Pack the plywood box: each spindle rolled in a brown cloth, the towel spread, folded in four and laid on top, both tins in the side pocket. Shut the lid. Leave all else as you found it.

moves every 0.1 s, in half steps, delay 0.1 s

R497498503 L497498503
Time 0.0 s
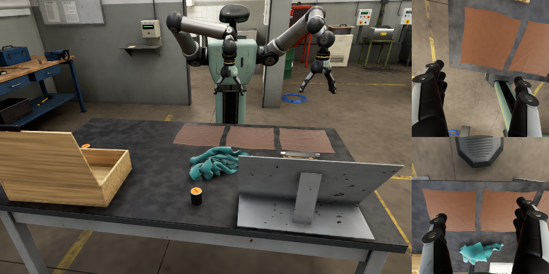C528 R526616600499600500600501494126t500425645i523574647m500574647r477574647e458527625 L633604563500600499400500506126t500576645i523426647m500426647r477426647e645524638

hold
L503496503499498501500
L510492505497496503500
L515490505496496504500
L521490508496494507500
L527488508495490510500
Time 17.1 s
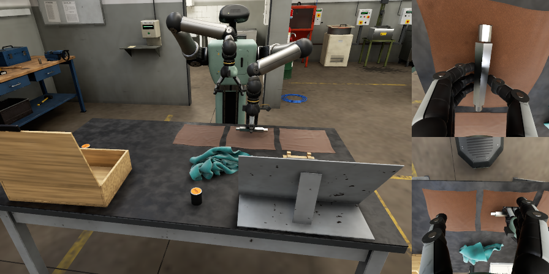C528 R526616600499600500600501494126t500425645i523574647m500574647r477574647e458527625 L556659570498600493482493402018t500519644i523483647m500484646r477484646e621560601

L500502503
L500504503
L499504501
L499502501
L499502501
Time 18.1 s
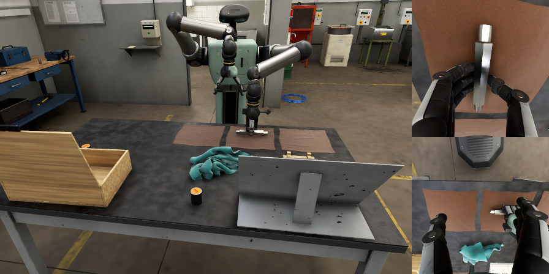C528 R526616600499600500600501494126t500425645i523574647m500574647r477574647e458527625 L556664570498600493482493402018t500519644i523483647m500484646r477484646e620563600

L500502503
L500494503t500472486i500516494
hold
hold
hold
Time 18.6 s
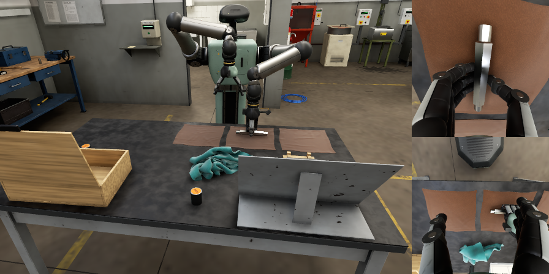C528 R526616600499600500600501494126t500425645i523574647m500574647r477574647e458527625 L556664570498600493482493402018t500519644i523483647m500484646r477484646e620563600

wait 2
L499498501t500479491i500511496m500511496r500511496
Lt500494498i500503499m500503499r500503499
Lt500501500i500499500m500499500r500499500
hold
Lt500501500i500499500m500499500r500499500
hold
Lt500503500i500497500m500497500r500497500
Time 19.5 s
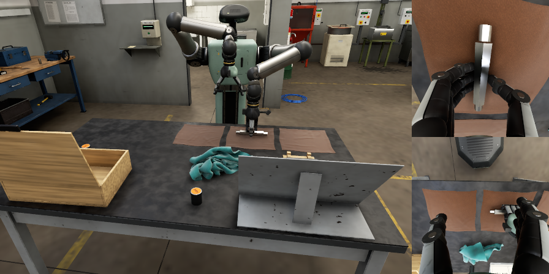C528 R526616600499600500600501494126t500425645i523574647m500574647r477574647e458527625 L555664570498600493482493402023t500522644i523481647m500481647r477482647e620563600

Lt500506500i500493500m500493500r500494500
L500496503t500507500i500492499m500493499
Lt500504500i500493499r500496499
Lt500501500i500495499r500498499
Li500499500m500500501
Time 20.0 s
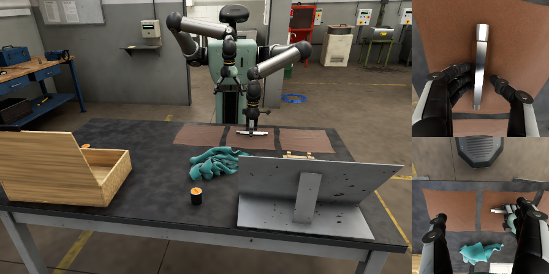C528 R526616600499600500600501494126t500425645i523574647m500574647r477574647e458527625 L555664570498600493482493402035t500527645i523473646m500474646r477475647e620563600

R500500503500498500500t500503500i500497500m500497500r500497500 Li500502500m500501500
R500502503500496500500t500506500i500494500m500494500r500494500 L500494503
R499504501500492500500t500509500i500491500m500491500r500491500 L500490503m500501500r500500501
R500504500500488500500t500511500i500490500m500490500r500490500 L500486503
R500506500500484500500t500510500i500489500m500489500r500489500 L499482501
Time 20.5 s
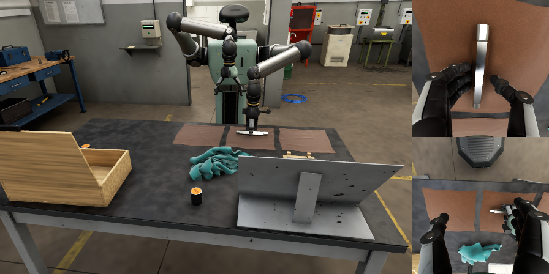C528 R526617600499600500600501498117t500432645i523566647m500566647r477566647e458527625 L556662570498600493482493402034t500527645i523474646m500475646r477474646e620562600

R500510500499482499500t500508500i500489500m500489500r500489500 L499478501
R500512500499478499500t500506499i500489499m500489499r500489499 L501476501
R499514499500474500500t500506499i500489499m500489499r500489499 L503474503
R499514499500474500500t500506500i500489500m500489500r500489500 L504476504
R501514499500474500500t500507499i500489500m500489500r500489500 L505478506501500499500
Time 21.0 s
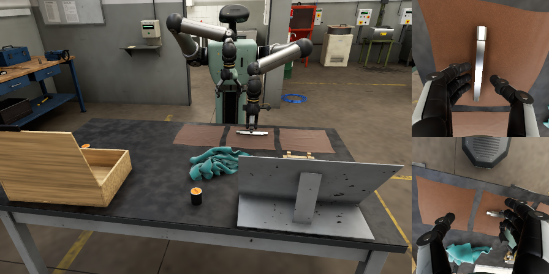C528 R526620599499600500598501518089t500443645i523549646m500549646r477549646e458528624 L556657570498600493482493402034t500527645i523474646m500475647r477475647e621559602

R501514499500474500500t500509499i500489500m500489500r500489500 L505478506
R500514497499472499500t500510500i500488500m500488500r500488500 L510482507
R499514499499472499500t500510500i500488500m500488500r500488500 L514488509
R499514499500474500500t500510500i500488500m500488500r500488500e504500499 L517490512501500499500
R500514500500474500500t500510500i500488500m500488500r500488500 L519492512
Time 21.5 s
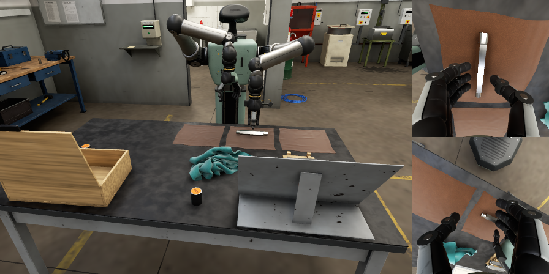C528 R526624598500600500590500543062t500454645i523533647m500533647r477533647e459529623 L559652572499600494482494402034t500527645i523474646m500475647r477475647e624557603

R499512499499474499500t500510500i500495500m500495500r500495500 L521496513503500500500e514488509
R500512497499474499500t500511500i500495500m500495500r500495500 L524498513e512484510
R500514497500474500500t500512500i500497500m500497500r500497500 L522498515503500500500e514484512
R501516499500472500500t500512500i500497500m500497500r500497500 L524498516e515490510
R501518499500472500500t500503500 L525500515
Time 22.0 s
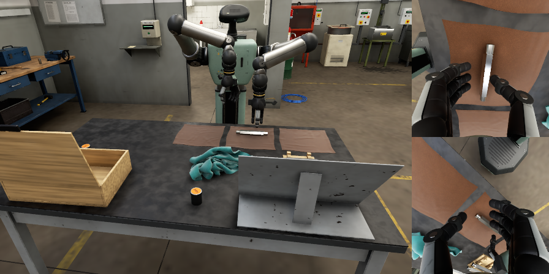C528 R526629597500600500577500564038t500468645i523523646m500523646r477523646e460530622 L565652575499600496482496402034t500527645i523474646m500475647r477475647e629553606

R506520497500472500500t500511497i500493498m500493498r500493498 L524500513501500499500
R511526495499474499500t500502500i500499500m500499500r500499500 L525500515
R516530493499474499500t500502500 L525500515503500500500
R519532494500474500500t500510497i500496499m500496499r500496499 L524500513503500500500
R521534494499474501500t500500501i500502501m500502501r500502501 L521502513
